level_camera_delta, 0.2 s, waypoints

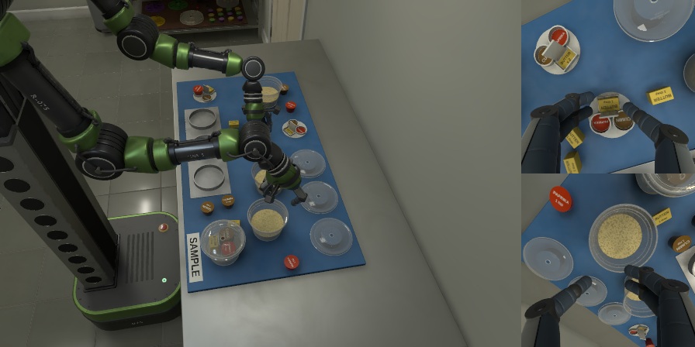R 78 841 588, 6 99 12, -91 1 41, 45, tips 0 -31 145, 12 31 146, -12 31 146. L 29 917 907, 27 96 2, -28 10 -95, 41, tips 0 30 145, 12 -27 146, -12 -29 147. Base. Camera 985, 1 78 63, 100 -2 0

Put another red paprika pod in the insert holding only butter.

R521539383489510507499t500500500i500500500m500500500 L473467504513547498499t500500500i500500500m500500500 B499501500
